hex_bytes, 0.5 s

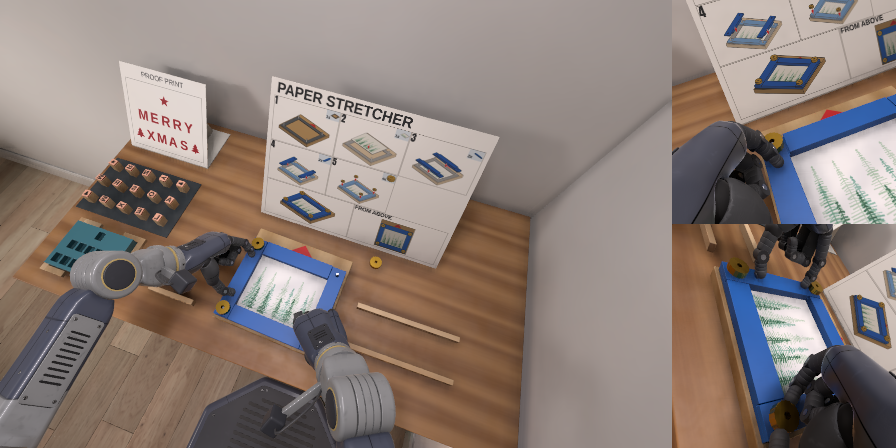R -22 638 84, -1 100 0, -44 0 90, 11, tips 17 28 107, 18 65 108, 6 44 69, -10 42 62, -21 41 56. L -169 623 219, 40 91 -15, -36 0 -93, 47, tips 17 -4 123, 15 -89 124, 7 -43 74, -10 -40 66, -21 -39 59. Base. Camera 1470, 3 88 47, 100 -4 0

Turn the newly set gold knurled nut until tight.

8037FE801800800800E0975380A8078A27F38058008008008008008008008008008008008008008008007C58167F0807800800800800800800800800800800800800800800800
